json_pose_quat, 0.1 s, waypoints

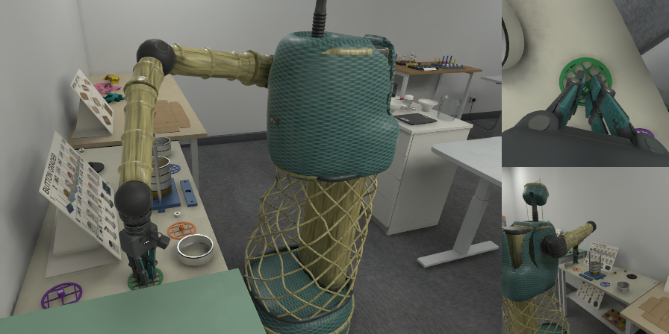R 731 261 24, -1 0 -100, 89 46 -1, 12. Base. Camera 812 995 698, -42 -79 -45, -89 45 4
{"arm": {"position": [0.731, 0.261, 0.024], "rotation": [0.002, -0.520, -0.854, 0.001], "gripper": 0.012}, "base": [0.000, 0.000, 0.000]}

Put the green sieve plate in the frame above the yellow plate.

{"arm": {"position": [0.730, 0.261, 0.024], "rotation": [0.006, -0.523, -0.852, 0.001], "gripper": 0.000}}
